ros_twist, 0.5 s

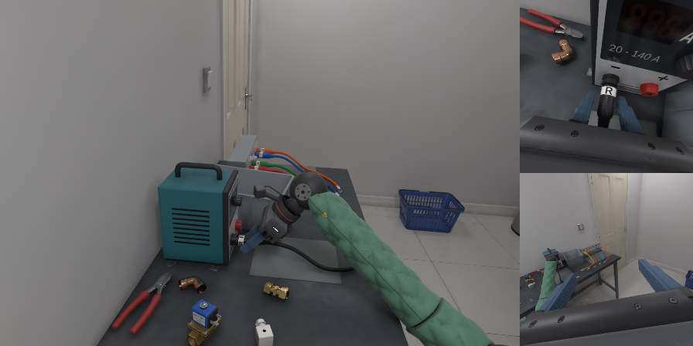R 576 59 464, 56 82 -14, 83 -55 13, 110. L 462 984 57, -8 66 -74, 99 11 -1, 40. Camera -243 806 540, 91 20 -37, 22 -97 3

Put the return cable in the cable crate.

right_twist: {linear: {x: 0.000, y: 0.001, z: 0.001}, angular: {x: 0.00, y: 0.00, z: 0.00}}
right_gripper: {position: 0.110}
left_twist: {linear: {x: 0.003, y: -0.001, z: -0.003}, angular: {x: 0.01, y: -0.13, z: 0.00}}
left_gripper: {position: 0.040}
